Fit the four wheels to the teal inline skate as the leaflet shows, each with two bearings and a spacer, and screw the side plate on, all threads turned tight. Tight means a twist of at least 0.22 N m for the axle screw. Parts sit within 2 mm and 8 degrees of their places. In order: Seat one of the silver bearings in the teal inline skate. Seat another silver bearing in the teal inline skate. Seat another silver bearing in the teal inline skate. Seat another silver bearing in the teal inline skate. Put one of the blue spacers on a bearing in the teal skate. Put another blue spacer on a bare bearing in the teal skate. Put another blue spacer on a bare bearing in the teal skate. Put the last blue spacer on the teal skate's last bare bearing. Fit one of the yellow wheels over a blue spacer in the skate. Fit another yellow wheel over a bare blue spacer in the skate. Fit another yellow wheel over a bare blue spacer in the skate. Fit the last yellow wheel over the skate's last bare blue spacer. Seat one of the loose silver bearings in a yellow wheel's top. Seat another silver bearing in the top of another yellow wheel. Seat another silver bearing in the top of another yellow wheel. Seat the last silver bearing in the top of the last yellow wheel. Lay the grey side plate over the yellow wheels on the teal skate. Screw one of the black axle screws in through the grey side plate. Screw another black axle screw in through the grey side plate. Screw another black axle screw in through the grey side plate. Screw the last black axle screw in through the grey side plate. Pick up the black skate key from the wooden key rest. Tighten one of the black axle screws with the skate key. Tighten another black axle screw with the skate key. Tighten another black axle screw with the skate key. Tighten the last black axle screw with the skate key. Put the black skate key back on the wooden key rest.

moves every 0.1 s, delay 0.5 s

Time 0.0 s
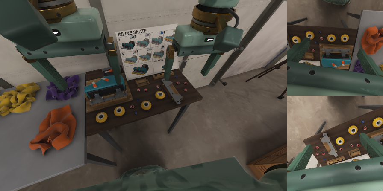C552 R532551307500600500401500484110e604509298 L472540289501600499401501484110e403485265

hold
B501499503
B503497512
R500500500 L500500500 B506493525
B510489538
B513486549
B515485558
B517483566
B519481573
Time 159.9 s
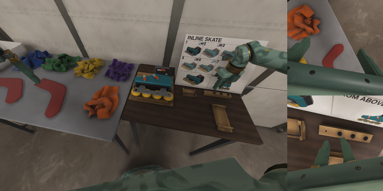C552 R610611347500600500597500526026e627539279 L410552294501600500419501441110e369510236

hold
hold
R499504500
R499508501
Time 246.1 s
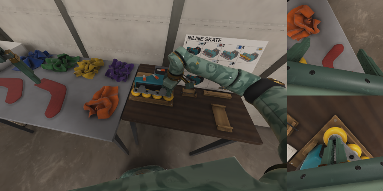C552 R535610335500600500433500425006e599562300 L410552294501600500419501441110e370510236

R500499500499475500500
R500499500499454500500
R500499500499443500500
R500499500500441500500
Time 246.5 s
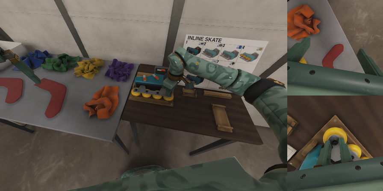C552 R535610335500600500434500425019e599562300 L410552294501600500419501441110e370510236

R500499499500441500500
R500499499499440500500
R501500500499441500500
R501500500499441500500
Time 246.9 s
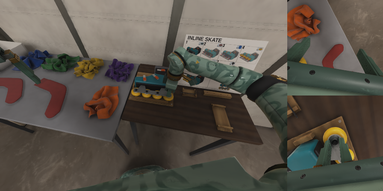C552 R535610335500600500474500404019e599560301 L410552294501600500419501441110e370510236

R500499499499440500500
R500499499499441500500
R500499500500441500500
R500499500500440500500
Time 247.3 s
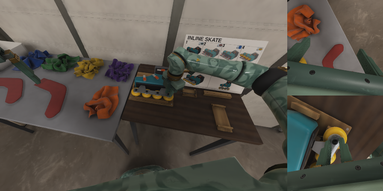C552 R535610335501600500557499418019e600553303 L410552294501600500419501441110e370510236

R500499500499441500500
R500499500499440500500
R500499500499440500500
R501500499499441500500
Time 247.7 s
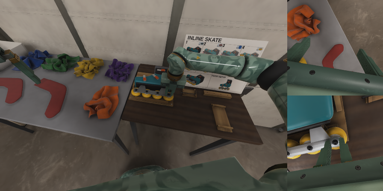C552 R535610335501600500600499491019e601548304 L410552294501600500419501441110e370510236

R501500499500441500500
R500499500500441500500
R500499500499441500500
R500499500499441500500
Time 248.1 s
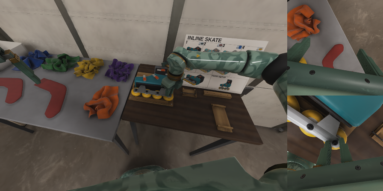C552 R535610335501600500571500570019e600543305 L410552294501600500419501441110e370510236

R500499500499441500500
R500499499499441500500
R500500499500440500500
R500499500500444500500
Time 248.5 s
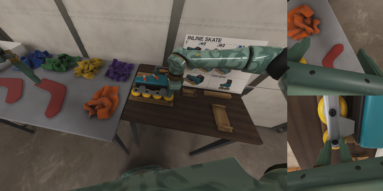C552 R536610335501600500492500600019e600538305 L410552294501600500419501441110e370510236

R500499500500465500500
R500499500500486500500
hold
hold
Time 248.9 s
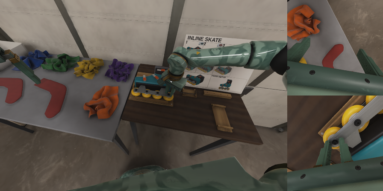C552 R536610335500600500419500558019e599534306 L410552294501600500419501441110e370510236

R500500499500501500481
hold
hold
hold
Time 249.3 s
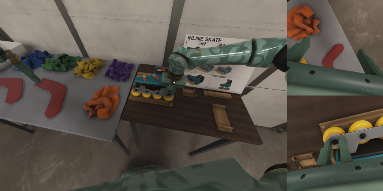C552 R536610335500600500402500518019e599531306 L410552294501600500419501441110e370510236

R500500500500504500500
R500500500500524500500
R500500500500546500500
R500500499500557500500
R500500499501560500500
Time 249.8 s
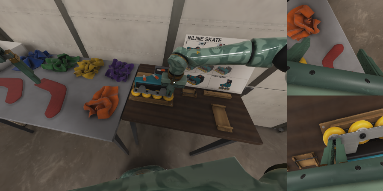C552 R536610335500600500402500519006e599532306 L410552294501600500419501441110e370510236

R500500499501560500500
R500500499501559501500
R500500499501560501500
R500500499500559500500
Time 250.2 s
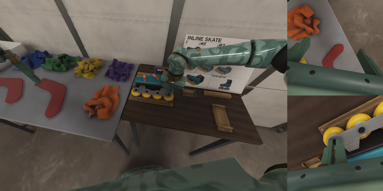C552 R536610335500600500414500551006e599533306 L410552294501600500419501441110e370510236

R500500499500560500500
R500500499501560500500
R500500499501560500500
R500500499501559500500
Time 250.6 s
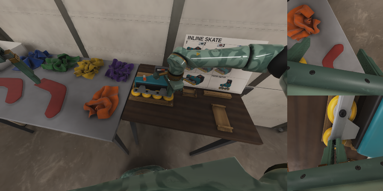C552 R536610335501600500484500599006e600537305 L410552294501600500419501441110e370510236

R500500499501559500500
R500500499501560500500
R500500500501560500500
R500501500501559500500
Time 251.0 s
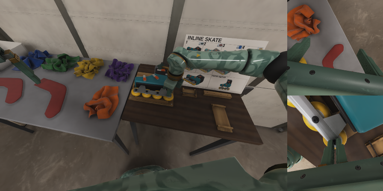C552 R536610335501600500565500576006e600542305 L410552294501600500419501441110e370510236

R500501500501559500500
R500501499501560501500
R500501499501560501500
R500501499500559500500
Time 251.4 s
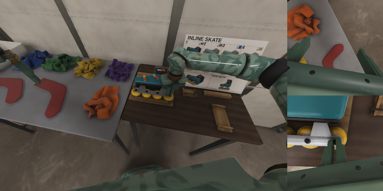C552 R536610335501600500600499499006e601547304 L410552294501600500419501441110e370510236

R500501499500559500500
R500501500500559500500
R500501499500560500500
R499501499501555500500
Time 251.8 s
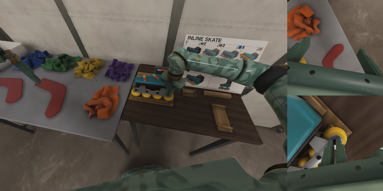C552 R535610335500600500563500423006e601552303 L410552294501600500419501441110e370510236

R499501499501535500500
R499501499500513501500
hold
hold
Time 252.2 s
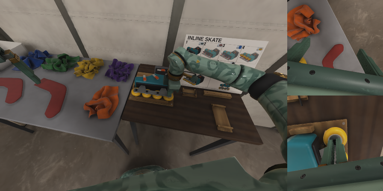C552 R536610335500600500481500402006e600558301 L410552294501600500419501441110e370510236

R500501499500499500510
R500501499500499500507
hold
hold
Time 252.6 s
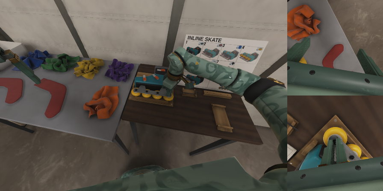C552 R535610335500600500434500425006e599562300 L410552294501600500419501441110e370510236

R500499500500499500497
hold
R501498500500500500496
R506491501
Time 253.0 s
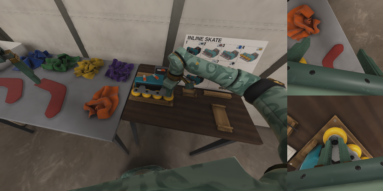C552 R535611335500600500434500425014e599562300 L410552294501600500419501441110e370510236

R515485503501497500504
R532492507505490499500
R548506511508483498500
R556513513510477496500
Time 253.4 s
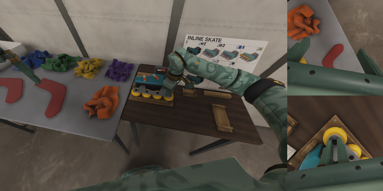C552 R535610335500600500434500425009e599562300 L410552294501600500419501441110e370510236

R558513514511474495500
R555513513511476494500
R551513512509479494500
R536516508506486495500
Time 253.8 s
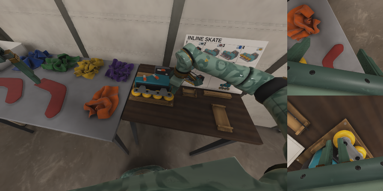C552 R545608338501600504442504419013e605559298 L410552294501600500419501441110e370510236

R520519504504493497500
R507513501
hold
R500500500500500500500
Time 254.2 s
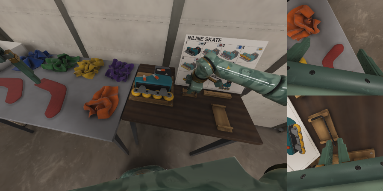C552 R568614344503598520474521406013e620556285 L410552294501600500419501441110e370510236

hold
hold
R500505501500501500500
R500510501500502500500
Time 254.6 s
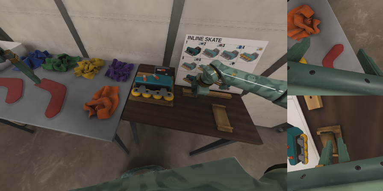C552 R576620345504597525484526405013e624556279 L410552294501600500419501441110e370510236

R500511502
R500508502500501500500
hold
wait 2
R500500500500500500487
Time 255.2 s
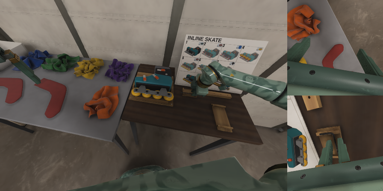C552 R576622346505597525483526405013e623557280 L410552294501600500419501441110e370510236

hold
hold
hold
R500492499
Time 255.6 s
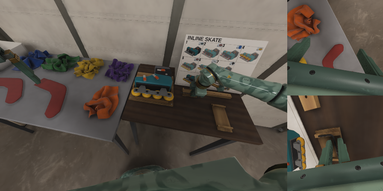C552 R576624346505597525482525405013e622558280 L410552294501600500419501441110e370510236

R500478499
R493464499498500501500
R482454499495500501500
R466457499492500501500
